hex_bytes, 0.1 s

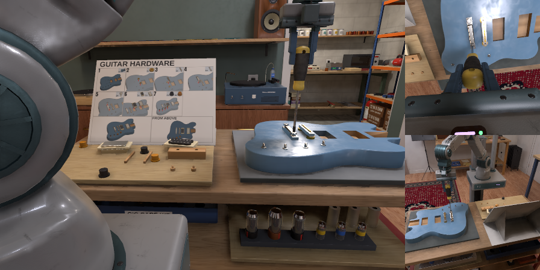R 240 13 617, 0 100 -1, 99 0 -11, 31. Camera 1134, -1 31 95, 100 2 0

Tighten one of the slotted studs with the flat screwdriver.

7FD7FC7F9800800800CD6
